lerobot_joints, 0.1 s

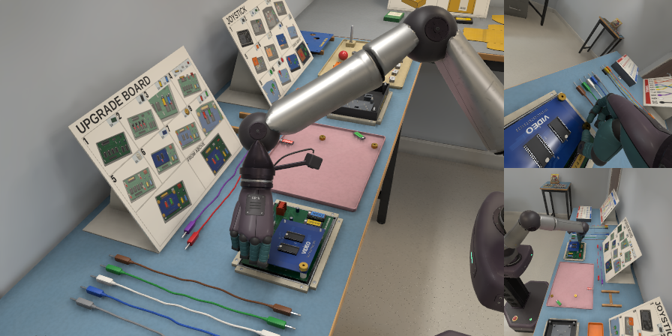R joints 10 48 43 80 7 57 -89, 524 260 31, 1 0 -100, -28 96 0, 6, tips 18 29 106, 19 58 108, 7 43 74, -10 40 66, -21 39 59. Torso joints 596. Base. Camera 276 859 693, 33 -75 -57, -92 -39 -3
{"j1.pos": 9.6, "j2.pos": 48.2, "j3.pos": 43.4, "j4.pos": 79.7, "j5.pos": 7.1, "j6.pos": 57.3, "j7.pos": -88.8, "grip.pos": 6, "thumb_x.pos": 17.5, "thumb_y.pos": 29.5, "thumb_z.pos": 106.4, "index_x.pos": 18.5, "index_y.pos": 58.2, "index_z.pos": 108.3, "middle_x.pos": 6.7, "middle_y.pos": 43.1, "middle_z.pos": 74.3, "ring_x.pos": -10.1, "ring_y.pos": 40.3, "ring_z.pos": 66.0, "little_x.pos": -21.0, "little_y.pos": 39.2, "little_z.pos": 59.3, "t1.pos": 596.1, "forward.pos": 0.0, "left.pos": 0.0, "turn_left.pos": 0.0}

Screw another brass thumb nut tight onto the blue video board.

{"j1.pos": 10.1, "j2.pos": 47.0, "j3.pos": 42.8, "j4.pos": 81.7, "j5.pos": 8.1, "j6.pos": 54.3, "j7.pos": -85.8, "grip.pos": 0, "thumb_x.pos": 18.5, "thumb_y.pos": 36.5, "thumb_z.pos": 104.4, "index_x.pos": 19.5, "index_y.pos": 53.2, "index_z.pos": 105.3, "middle_x.pos": 6.7, "middle_y.pos": 43.2, "middle_z.pos": 71.3, "ring_x.pos": -10.1, "ring_y.pos": 40.4, "ring_z.pos": 63.0, "little_x.pos": -21.1, "little_y.pos": 39.2, "little_z.pos": 56.3, "t1.pos": 596.2, "forward.pos": 0.0, "left.pos": 0.0, "turn_left.pos": 0.0}
